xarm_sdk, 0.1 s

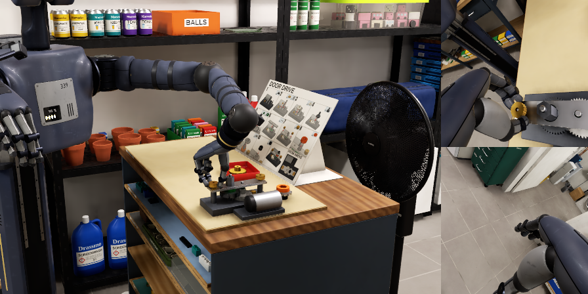R 454 -354 306, 0 0 -100, 100 0 0, 96, tips 15 -12 123, 21 106 124, 4 106 125, -13 107 122, -28 104 102. L 513 180 94, 0 0 -100, 100 -1 0, 22, tips 18 -27 124, 24 -64 125, 6 -63 125, -10 -43 56, -22 -42 51. Base. Camera 1283 -883 590, -55 78 -29, 82 58 0
right.set_servo_cartesian([454.2, -353.6, 305.6, -180.0, 0.0, 90.0])
right.set_gripper_position(850)
right.move_thumb(14.9, -12.0, 123.1)
right.move_index(21.1, 105.6, 124.2)
right.move_middle(3.9, 106.3, 125.3)
right.move_ring(-12.5, 106.7, 121.6)
right.move_little(-28.2, 104.4, 102.2)
left.set_servo_cartesian([512.6, 180.5, 93.9, 179.8, -0.1, 89.5])
left.set_gripper_position(192)
left.move_thumb(17.8, -26.7, 124.2)
left.move_index(23.7, -64.1, 125.1)
left.move_middle(6.0, -62.5, 124.9)
left.move_ring(-9.9, -42.8, 55.7)
left.move_little(-22.0, -42.0, 51.2)
base.move(0.0, 0.0, 0.0)

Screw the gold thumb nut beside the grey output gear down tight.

right.set_servo_cartesian([454.2, -353.3, 305.9, -180.0, 0.0, 90.0])
left.set_servo_cartesian([512.2, 181.2, 93.8, 179.8, -0.1, 98.0])
left.set_gripper_position(249)
left.move_thumb(16.8, -23.7, 124.3)
left.move_index(23.7, -69.2, 125.1)
left.move_middle(6.0, -66.5, 124.9)
left.move_ring(-10.1, -42.8, 56.0)
left.move_little(-21.4, -41.6, 51.0)
base.move(0.1, -0.1, 0.0)
